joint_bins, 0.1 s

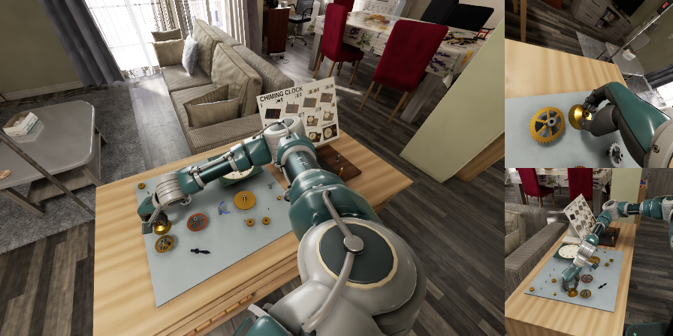R joints 69 47 -96 103 45 -44 45, 546 -91 43, -1 -1 -100, 88 47 -1, 18, tips 15 30 125, 24 63 125, 6 63 125, -10 40 66, -22 39 60. Torso joints 658. Base. Head -49 47. Camera 106 -63 649, 45 -51 -73, -75 -66 0

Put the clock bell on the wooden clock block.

128 128 128 128 128 128 128 21 128 129 128 128 128 128 128 127 128 128 128 128 128 128 128 128 128 128 128 128 128
